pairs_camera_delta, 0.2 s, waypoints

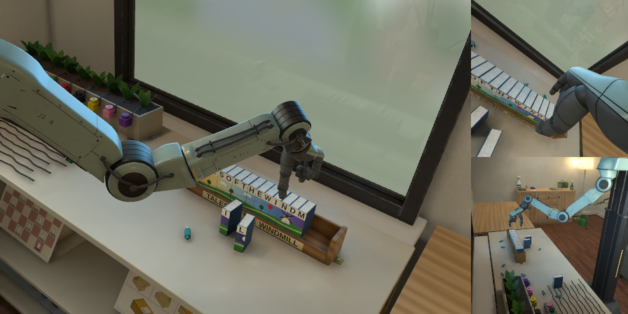R 147 69 1183, -11 85 52, 60 -36 72, 52, tips 19 8 149, 19 105 150, 8 53 88, -13 48 79. Base. Camera 1591, 12 -85 -52

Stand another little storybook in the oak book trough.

position x=-44 y=-5 z=+2 rotation rx=-1.0 ry=+0.1 rz=-0.4 grip=+1 thumb thumb_x=+0 thumb_y=+1 thumb_z=+0 index index_x=+0 index_y=+1 index_z=+0 middle middle_x=+1 middle_y=-1 middle_z=+1 ring ring_x=+0 ring_y=+0 ring_z=+0 | base forward=+0 left=+0 turn_left=+0.0
